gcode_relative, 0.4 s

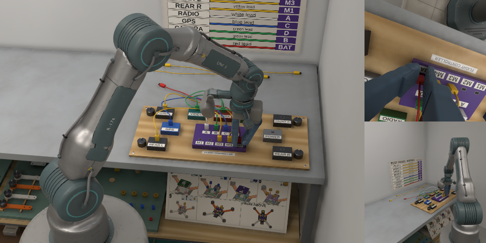R 220 -496 820, 2 5 -100, 33 94 5, 11. Base. Camera -950 -66 1964, 74 -17 -65, -24 -97 -3

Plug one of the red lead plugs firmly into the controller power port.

G91 G1 X1.9 Y-6.3 Z18.6 A-1.6 B-1.2 C-0.1 S26.2
